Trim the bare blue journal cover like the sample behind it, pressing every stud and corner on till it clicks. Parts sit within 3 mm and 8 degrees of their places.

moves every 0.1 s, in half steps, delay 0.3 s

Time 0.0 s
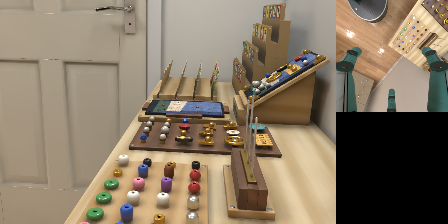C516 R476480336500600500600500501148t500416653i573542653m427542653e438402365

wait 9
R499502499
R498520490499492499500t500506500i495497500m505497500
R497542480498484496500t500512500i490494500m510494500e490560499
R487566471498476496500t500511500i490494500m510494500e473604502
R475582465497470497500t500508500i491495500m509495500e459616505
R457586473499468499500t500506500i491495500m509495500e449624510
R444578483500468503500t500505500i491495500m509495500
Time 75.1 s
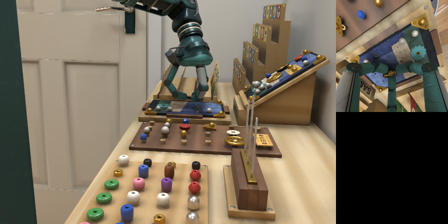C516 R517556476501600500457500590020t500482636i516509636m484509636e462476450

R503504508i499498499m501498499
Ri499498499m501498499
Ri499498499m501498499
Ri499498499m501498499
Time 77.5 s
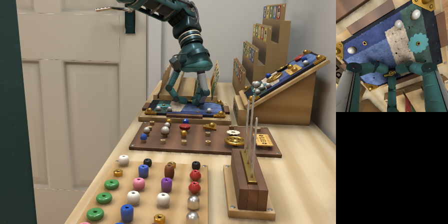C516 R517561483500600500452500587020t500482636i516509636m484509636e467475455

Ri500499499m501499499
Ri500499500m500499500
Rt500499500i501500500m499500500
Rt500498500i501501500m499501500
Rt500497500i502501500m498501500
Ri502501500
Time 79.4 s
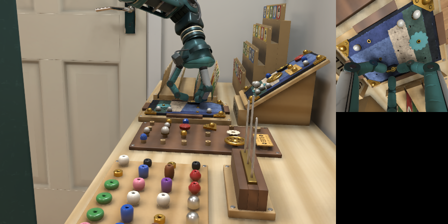C516 R518558483500600500452500588025t500480636i518510636m482511636e467475455

Rt500504500i496498500m504498500
Rt500504500i496498500m504498500
Rt500504500i496498500m504498500
Rt500504500i496498500m504498500
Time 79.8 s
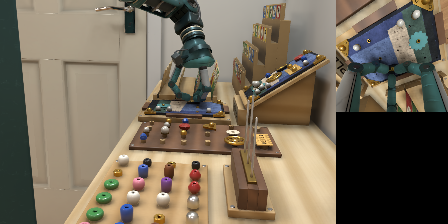C516 R518558483500600500452500588014t500485636i513507636m487508636e467475455

Rt500504500i496497500m504498500
Rt500504500i496497500m504497500
Rt500504501m504498500
R500502500t500502499i497498498m503498498
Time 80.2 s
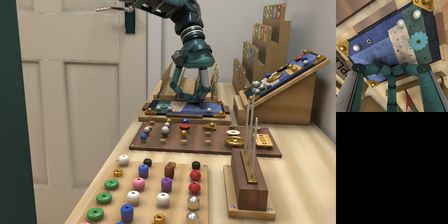C516 R518558483500600500452500587004t500490636i508505637m491505636e467475455

R500506500t500503497i495497496m505497496
R500510500t500503497
R499516499
R499520499
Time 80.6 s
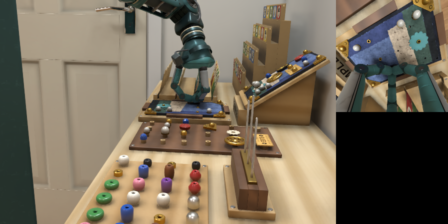C516 R518559483500600500452500588000t500492637i507504638m493504638e467475455

R497526497t500507496i489494493m511494493
R497528497t500516488i477487479m523487479
Rt500523479i470482464m530483464
R496524496t500524477i469482461m531482461
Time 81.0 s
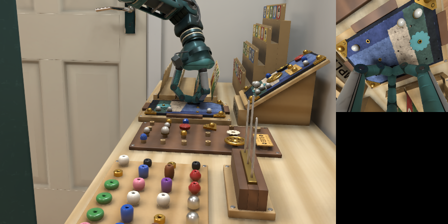C516 R518560483500600500451500587000t500493635i507504636m493504636e468475456

Rm531482462
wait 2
R497504497
R500486494499498501500i469482462m530483462
R508476477497496500500t500515485i477487474m522487474
R515472459499494499500t500497496i497498492m503498492
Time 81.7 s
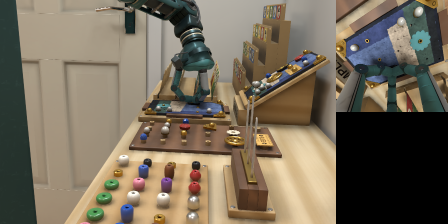C516 R519560483501600501452500587000t500494634i506504635m494504635e468475456

R520476433500492500500t500483502i513508500m487508500
R525482416500490500500t500482502i515509501m485509501
R530490410500490500500
R532496409499492499500
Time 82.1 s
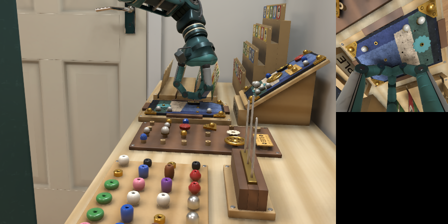C516 R520556479500600500449500586000t500493635i506503635m494503635e465476452

R532498409499492499500t500499500
R530500410499492499500
R532502409499492499500
R530506410499492499500
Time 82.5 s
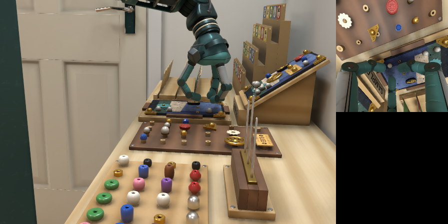C516 R526553460500600500443499582031t500476637i520512636m480512636e459476447

R528508422499492499500
R523508436499494499500
R516510454499496499500
R509510470499496499500
